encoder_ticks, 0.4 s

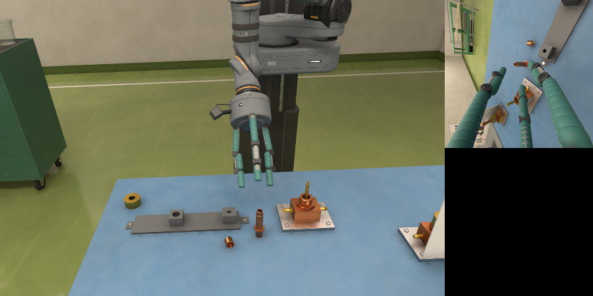R joints -55 113 58 123 107 58 15, 535 -116 112, 76 1 -65, -32 -86 -39, 60. Torso joints 885. Base. Camera 1146 -201 554, -86 1 -50, 4 100 -3
1418,3328,2704,3445,3266,2712,2215,60,885,0,0,2048

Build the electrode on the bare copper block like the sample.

1409,3299,2737,3392,3294,2698,2242,36,886,0,0,2048
